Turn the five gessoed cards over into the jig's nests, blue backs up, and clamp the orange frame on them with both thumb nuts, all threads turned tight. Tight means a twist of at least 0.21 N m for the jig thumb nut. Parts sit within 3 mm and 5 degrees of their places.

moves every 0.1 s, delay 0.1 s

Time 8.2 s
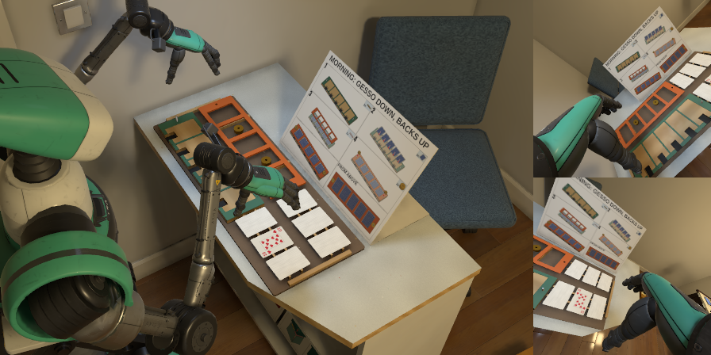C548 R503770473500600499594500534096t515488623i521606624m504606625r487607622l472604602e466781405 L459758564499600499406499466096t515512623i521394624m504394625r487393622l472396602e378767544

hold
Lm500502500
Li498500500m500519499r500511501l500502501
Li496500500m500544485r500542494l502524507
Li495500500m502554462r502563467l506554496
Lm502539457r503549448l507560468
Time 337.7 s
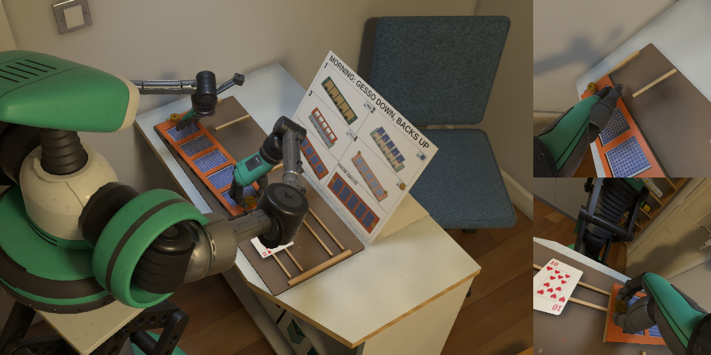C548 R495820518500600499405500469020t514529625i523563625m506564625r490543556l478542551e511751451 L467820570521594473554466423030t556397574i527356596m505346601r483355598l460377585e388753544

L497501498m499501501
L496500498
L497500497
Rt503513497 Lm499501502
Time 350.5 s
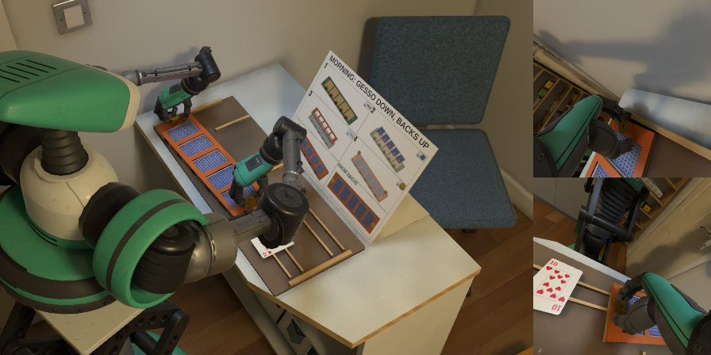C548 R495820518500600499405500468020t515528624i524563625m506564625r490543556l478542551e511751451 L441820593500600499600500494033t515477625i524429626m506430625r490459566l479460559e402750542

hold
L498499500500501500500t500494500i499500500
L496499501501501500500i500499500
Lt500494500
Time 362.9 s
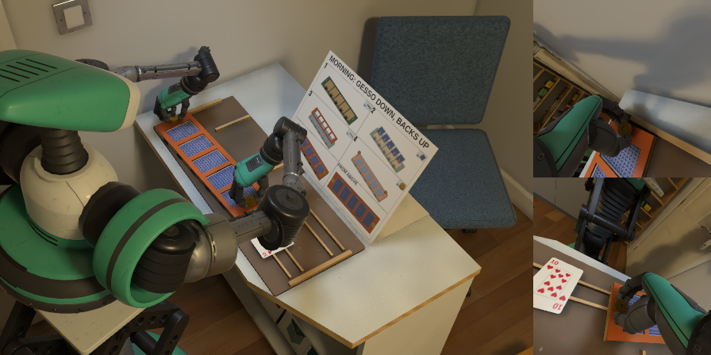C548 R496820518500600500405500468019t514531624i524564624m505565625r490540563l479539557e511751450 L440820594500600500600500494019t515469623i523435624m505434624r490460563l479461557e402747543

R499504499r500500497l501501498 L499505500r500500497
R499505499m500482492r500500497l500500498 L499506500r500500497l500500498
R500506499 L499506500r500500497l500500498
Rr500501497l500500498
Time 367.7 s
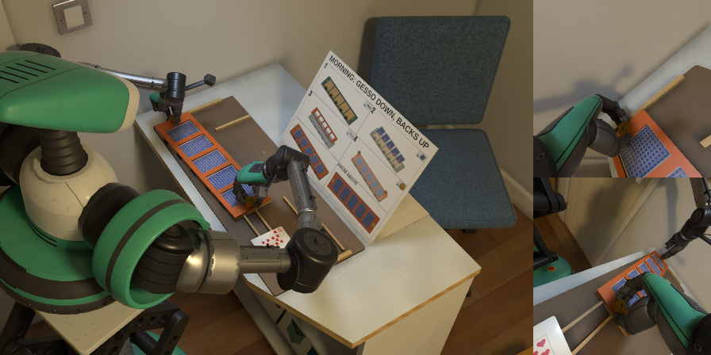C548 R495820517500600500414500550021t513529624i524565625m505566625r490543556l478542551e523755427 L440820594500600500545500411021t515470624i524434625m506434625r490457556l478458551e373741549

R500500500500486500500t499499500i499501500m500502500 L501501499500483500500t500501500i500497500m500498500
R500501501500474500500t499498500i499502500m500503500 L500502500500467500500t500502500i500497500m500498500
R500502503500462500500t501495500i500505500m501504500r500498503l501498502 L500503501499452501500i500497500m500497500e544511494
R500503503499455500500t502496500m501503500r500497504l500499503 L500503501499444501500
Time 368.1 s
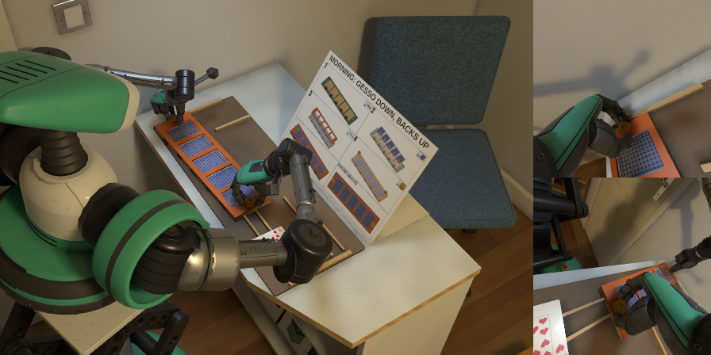C548 R495821517500600500404500527026t512527624i523567625m505569625r490543556l478542551e521755432 L440820593501600500570499429026t515472624i524431625m506431625r490457556l478458551e379743548

R499502503499456500500t503497500m501500500r500498506l501498505 L501502501499446501500t500503500i499500500m500500499r500500503l500501501
R499502501499463500500m500499500l500499504 L499503499499455501500t500504500m500501500r500502506l501502505
R499502500499478500500 L499502498499473501500i500501500
Rr500500502l500500502 L499502499500489500500r500502503
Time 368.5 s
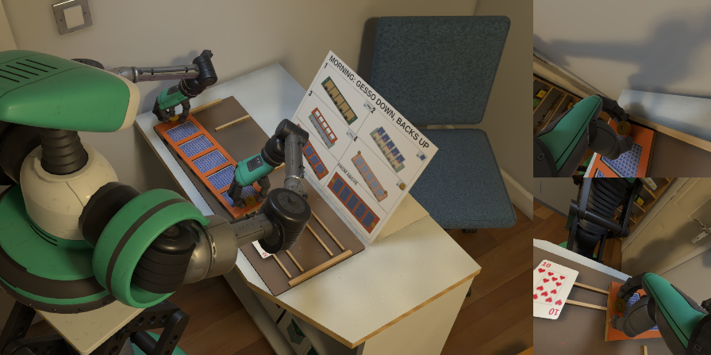C548 R495821518500600500404500472032t516524624i524571625m506570625r490540562l478540556e511752449 L440821593500600499599500489030t515476624i523430625m506430624r490458560l478460554e399747544

Ri500499500r500500502 Lr500501501l500500502
R500502500500500499500r500500502l500500502 Lr500500501
Rr500500502
R501502500500500500500l501500501 Lm500498501
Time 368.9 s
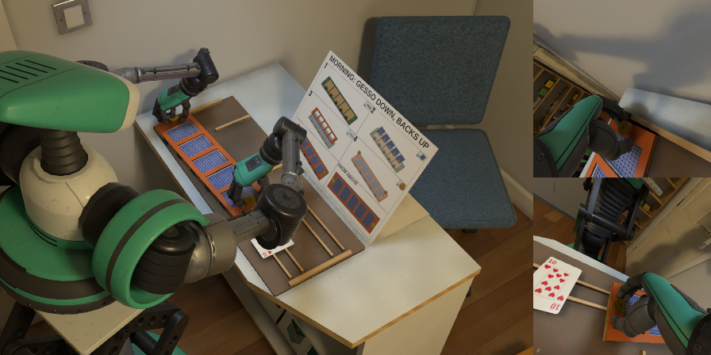C548 R495821518500600499405500469031t516523624i524570625m506570625r490540565l478540558e509752451 L440821593500600499600500494031t515477624i524430625m506431624r490459563l478460557e402748543

Rt498499500m500501500l501499501
hold
R500501500t499503500i500496500m500496500 L500501501t500497501i500504500m500503501r500501503l501501503
R500500499 L500499503501501500500
R501499498501500500500t500504500i500496500m500496500 L500498504502501500500t500501500i500504500m500504500
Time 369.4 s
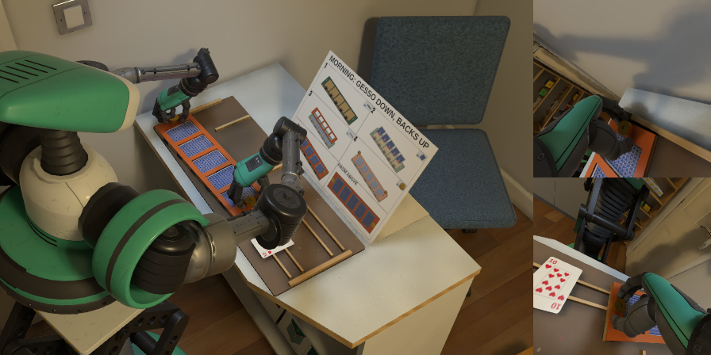C548 R495821518500600499405500469030t515524624i524569625m506569625r490540566l479539560e509752451 L440821593500600499600500494030t515476624i524431625m506431625r490459564l479460558e402748543

Rt500504500i500496500m500495500 Li500505500m500505500
Rt500503500i500496500m501500500 Li500505500m501500500
Rt500499500i500499500m500499500 Li500505500m500499500
R500501500t501513496i499494498m500494497r500500499l500501499 L500500500500501500500t501492499i499503499m500504499
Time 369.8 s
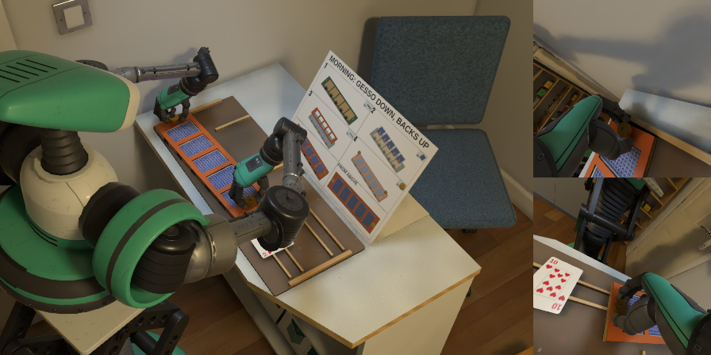C548 R495821518500600500405500468023t515527624i524565626m506566626r490540566l479539560e511752450 L440821594500600500600500494026t515477624i524436626m506435626r490460566l479461560e401747543

R500502500t503525491i498488496m499487495r500500497l500500497 L501502500t502478495i498509497m499511496r500499498l500500498
R500503500l501500497 L501503500t503467488i497515494m499516493r500500497l500500497
R500504499t502525491i498488496m500488495r500500497l501500497 L501504500t503471489m499515493r500500497l501500497
R500505500t502528489i498486495m500487494r500500497l501501497 L500505500t503471489i498516494m500516493r500500497l501499497
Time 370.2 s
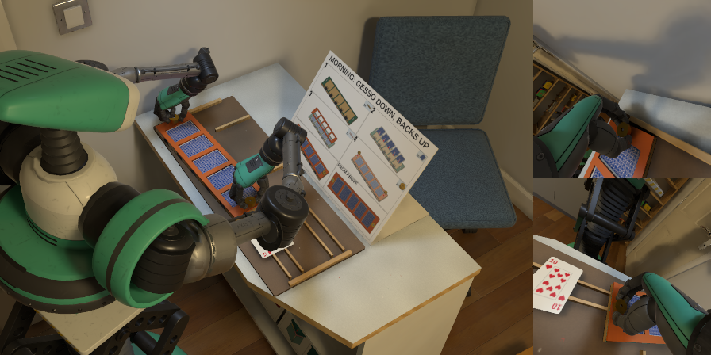C548 R495821518500600500405500469019t516530623i523564625m506564625r490540563l479539557e510752450 L440821594500600500600500493019t515471624i524438625m506436625r490460564l479461558e401747543

R500506500t503531487i498485495m500486494r500500497 L500506500t503470487i498517493r500500497
R500507500t503533486i498484494m499485493r500500497l500500498 Lm500516493r500500497l500500498
Rr500500497l500500498 L500506500r500500497l500500498
Rl500500498
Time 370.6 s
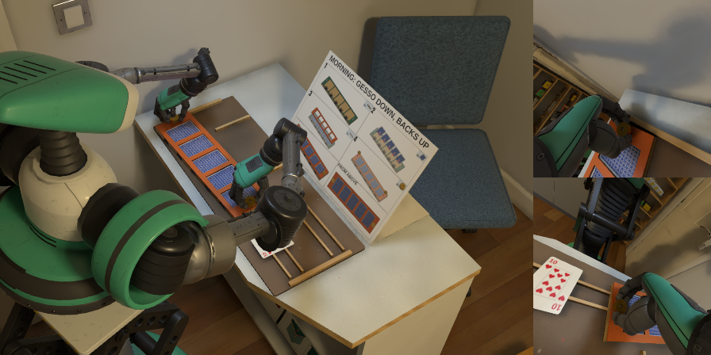C548 R495821518500600501405500469019t516530624i523564625m506563624r490540560l479540554e510752451 L440821594500600501600500493018t516471623i525439625m506436624r490460560l479460555e402748542

Li496515494r500499497l500499498
Rm501486494r499501499l500501499
hold
Lr500499499l500499499
R500507500499501500500r500501499l500501499 L500506500500501500500
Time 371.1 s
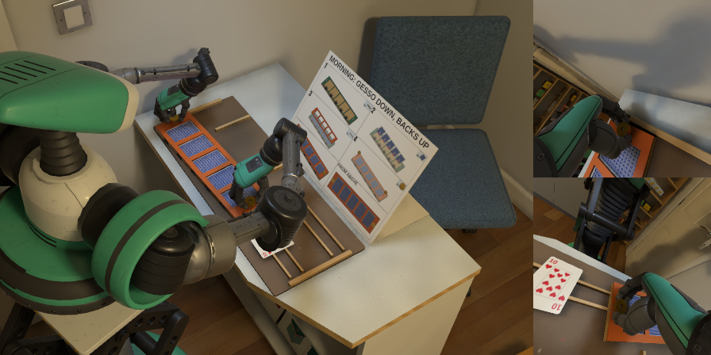C548 R495821518500600501405500469018t516530624i524564625m506563624r490541557l479541552e510752451 L440821594500600501600500493018t516471623i524439625m506437624r490459557l479459552e402748542

R500507499499508500500e506501493 L501506500500508500500
R500507499500516500500 L501506500499516500500r499499499
R500507499500520500500i497485495r500502499 L501506500499521500500e479497507
R500506500500520500500 L501506499499521500500
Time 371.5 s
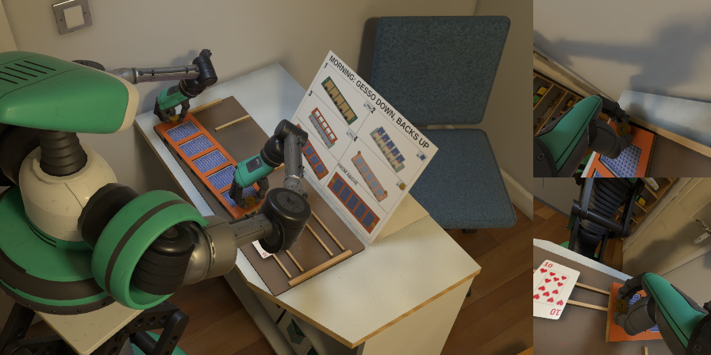C548 R495821518500600500403500476018t514530623i524563624m506564624r490541557l478542551e512752448 L440821594500600501599500487018t517471623i524438625m506437624r490458556l478458551e399748544

R500506500500514501500 L501506499499514500500t499471488i497516494r500499500
R500506501
Rt510532486m499484493 L501505500500502500500
Lt495471488
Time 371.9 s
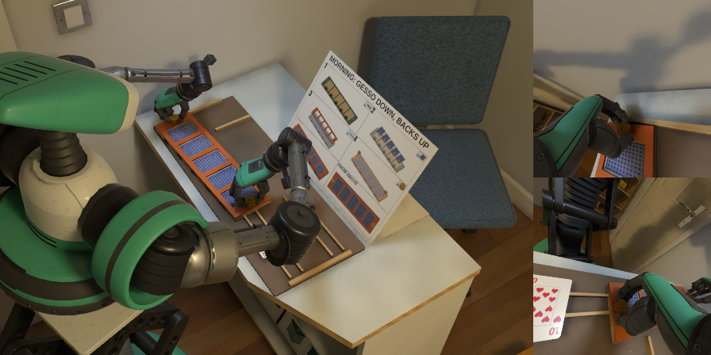C548 R495821517500600501400500498018t510530623i524562624m507565625r490543556l478542551e516753442 L440821594500600501594500465017t520470623i525438625m505437624r490457556l478458551e393746546

Rt512532486
hold
R499506501499504500500 L501505500499505500500
R500506500499510500500 L501505500499514500500t494471488
R500506500500511500500t513533486m499483493 L500505499499516500500
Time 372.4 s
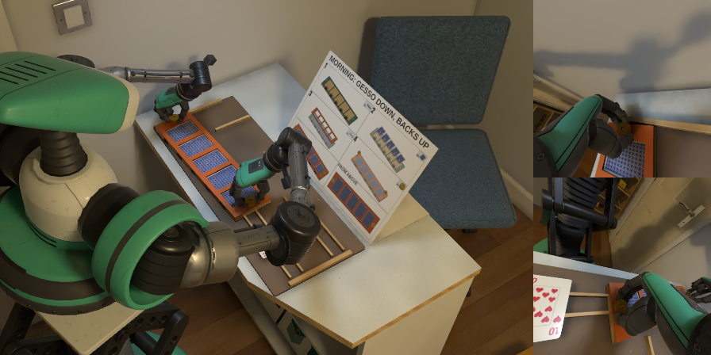C548 R495821517500600500400500499018t510530623i524562624m507565625r490543556l478542551e516754442 L440821594500600501593500463017t520470623i525438625m505437624r490457556l478458551e393746546

R500506500500507500500 L500505499500510500500
Lt492472488
Rt516533485
Lt490472488m500514495
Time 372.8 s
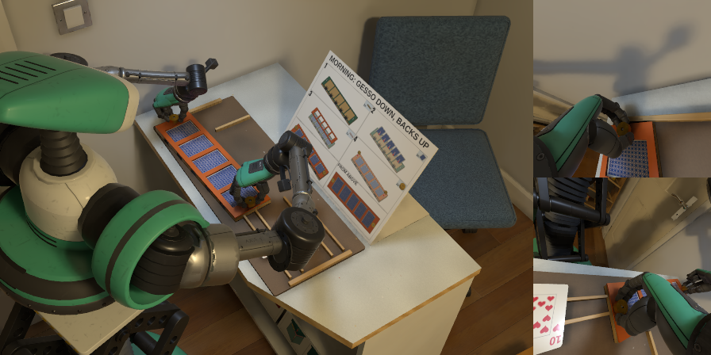C548 R495821517500600501400500508018t509530623i524562624m507565625r490543556l478542551e518754439 L440821594501600501587500451016t521470623i524438625m505438624r490457556l478458551e389746547

R500506501499500500500t513525491i498490497m499487495 L501505499499500500500t496479492i497512495m500511496
R500502501499493500500t505509498i499497499m499495499 L500502499499494500500t497492498i499504499m500504499
R500498501499486500500t500499500i500501500m500501500 L500499499499488500500t500501500i500499500m501500500
R501498501500488500500t499499500i500501500 L500499500500490501500t500501500i501499500m500499500
Rt499499500i500501500m500502500 Lt500501500i500499500m500499500
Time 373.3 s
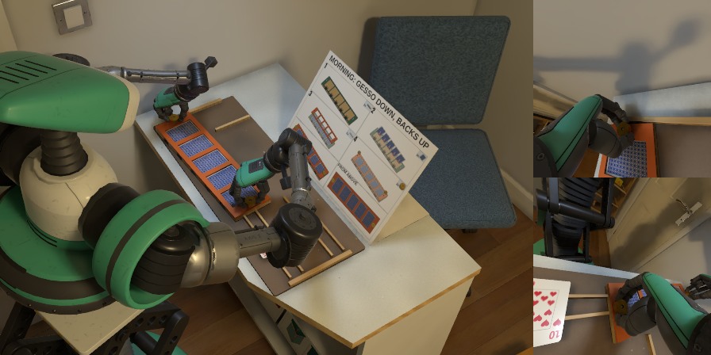C548 R495821517500600500400500501019t509529623i524562624m506565625r490543556l478542551e516754442 L440821594501600501590500456018t521470623i524437625m505437624r490457556l478458551e391746546

Rt499499500i500501500m500502500 L500499499500499500500t500502500i500498500m500498500
Rt501494500i499505500m500505500r500499501l500499501 Lt499505500i500493500m500494500r500501501l500501501
R499499500t503493500i499508500m500506500r500499502 L500499500t496507501i499491500m501492500r500500503l500501504
R499498500t505495501m500504500r500498506l501498505 L500498501t495505501m501495501r500501504l500501503
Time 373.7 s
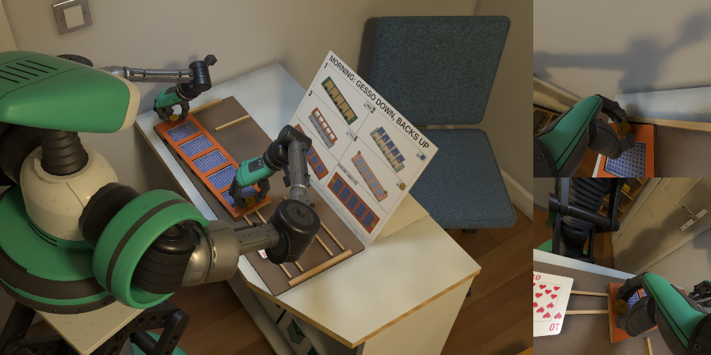C548 R496820517500600500400500493026t509526623i524566625m507569625r490543556l478541551e516753443 L440821594500600500593500462026t521474623i525434625m505433624r490457556l478459551e392746546

R500493500i500503500m500501500r500499504l501499504 L500493500t496502501i500498500r500503504l501501505
R500486500m500499500l501498504 L500486500r500502504l501501504
R500474499t502500500r500498503l500500504e508488498 L500474500t499500500i500501500r500502504l501501504
R500465499r500498503l500500504 L500464500t499500500r500500502l500500502
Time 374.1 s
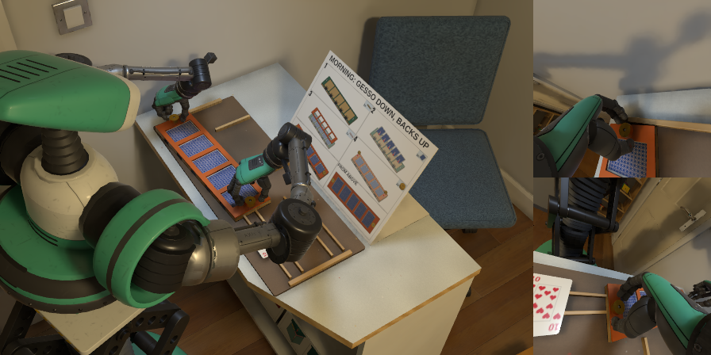C548 R495818518500600500400500494036t514521624i524573625m507573625r490541561l479539556e516752442 L440818594500600500593500462036t516479624i524428625m506428625r490460562l478460557e391745546

R500460500r500499503l500500502 L499460500r500500502
R499462500l500500501 L500463500l500500501e493483506
R500470500r500501501 L500471500r500500502
R500481500r500501501 L500480500
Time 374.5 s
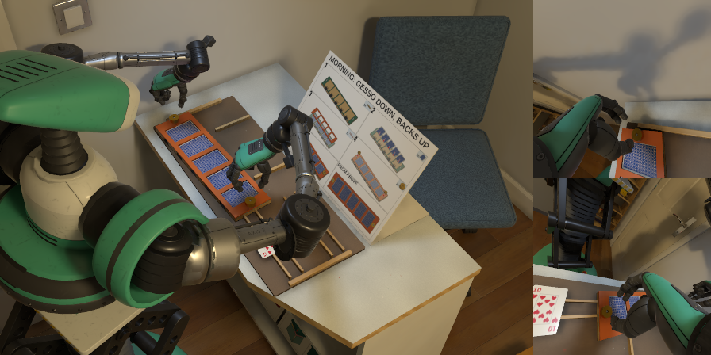C548 R495803518500600501400500494036t515521624i524573625m507572625r490539565l478539559e520747441 L440804594500600500593500462036t515479624i524428625m506428625r490460565l478461559e388739549

R500491500r500501501 L500491500
L500497500
hold
hold
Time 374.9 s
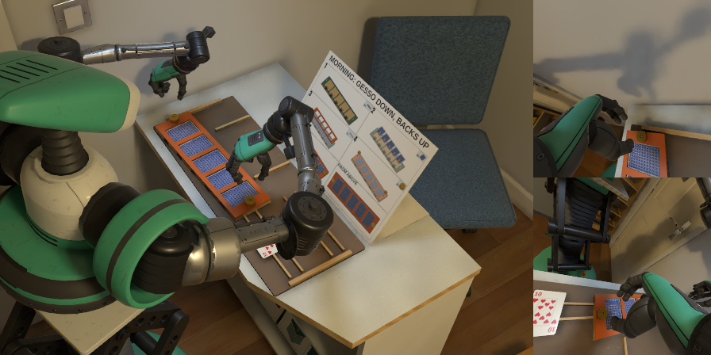C548 R495798518500600500400500494036t515521624i524573625m507572625r490540566l478539560e521745441 L440798594500600500593500462036t515479624i524428625m506428625r490460566l478461560e387737549

hold
hold
L500500499
hold
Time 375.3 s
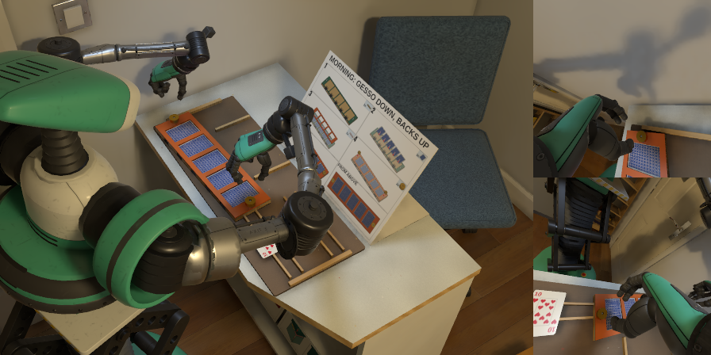C548 R495798518500600500400500494036t515521624i524573625m507572625r490540566l478539560e521745441 L440798594500600500593500462036t515479624i524428625m506428625r490460566l478461560e387737549

hold
hold
hold
hold
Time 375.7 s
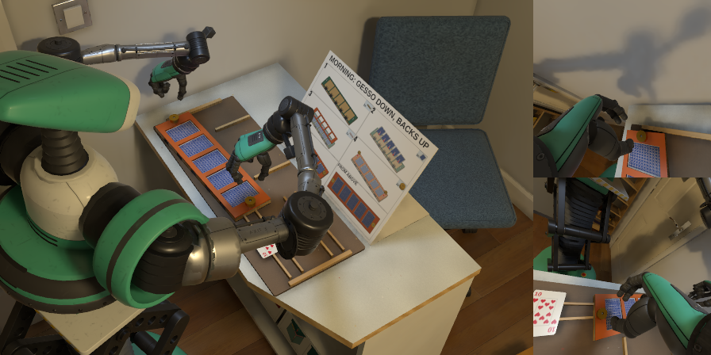C548 R495798518500600500400500494036t515521624i524573625m507572625r490540566l478539560e521745441 L440798594500600500593500462036t515479624i524428625m506428625r490460566l478461560e387737549

done
